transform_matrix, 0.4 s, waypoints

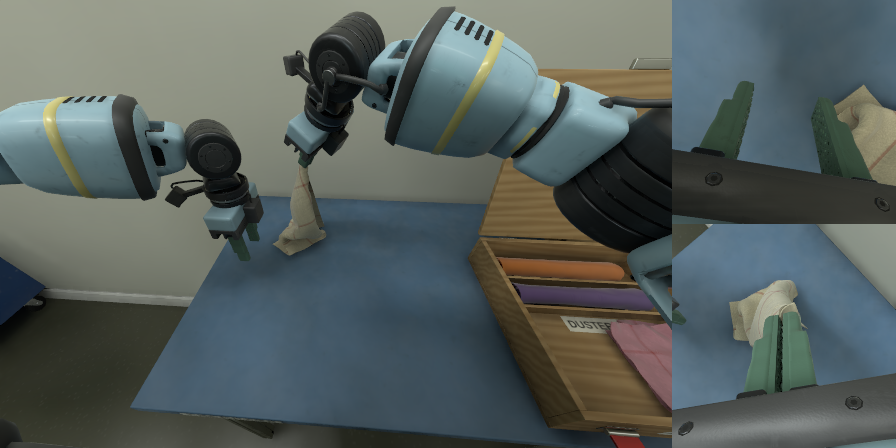R 618 102 245, 43 39 -82, 84 -51 20, 2. L 511 217 100, 0 0 -100, 100 1 0, 45. Base. Head 5 42. Camera 208 8 447, 74 6 -67, 9 -100 0
right matrix: 0.338 0.839 0.426 0.618 0.769 -0.508 0.388 0.102 0.542 0.197 -0.817 0.245; gripper: 0.002
left matrix: -0.005 1.000 -0.005 0.511 1.000 0.005 0.000 0.217 0.000 -0.005 -1.000 0.100; gripper: 0.045
base: 0.000 0.000 0.000
head: 0.086 0.732

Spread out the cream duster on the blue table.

right matrix: 0.390 0.857 0.338 0.580 0.815 -0.492 0.306 0.067 0.429 0.156 -0.890 0.187; gripper: 0.000
left matrix: -0.005 1.000 -0.005 0.511 1.000 0.005 0.000 0.216 0.000 -0.005 -1.000 0.100
head: 0.084 0.732
